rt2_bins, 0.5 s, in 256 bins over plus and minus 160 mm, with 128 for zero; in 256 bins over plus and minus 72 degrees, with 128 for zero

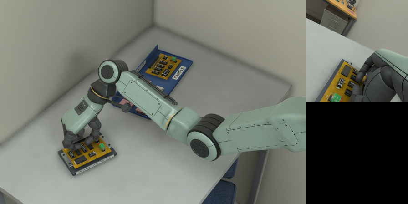R 735 127 34, 1 3 -100, 35 94 3, 3, tips 22 40 129, 24 72 131, 8 52 89, -13 49 79. Base. Camera -57 782 1193, 45 -56 -69, -78 -63 1

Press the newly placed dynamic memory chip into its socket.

0 128 136 126 132 126 128 255 128 132 128 129 122 128 128 128 128 128 128 128 128 128 128
